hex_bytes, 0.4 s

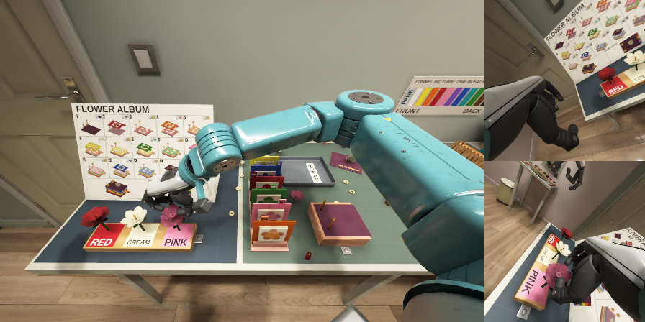R -168 357 236, -12 99 -4, -98 -11 16, 18, tips 17 23 106, 17 68 108, 6 44 68. L -466 258 108, 0 100 0, 26 0 -97, 38, tips 15 -11 114, 15 -83 115, 6 -43 74. Base. Head -28 40. Camera 460, 0 64 77, 100 0 0

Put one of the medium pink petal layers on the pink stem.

7FC7F487D800800800D4B8008008008008008008008008008008008008008008009BC800800800800800800800800800800800800800800
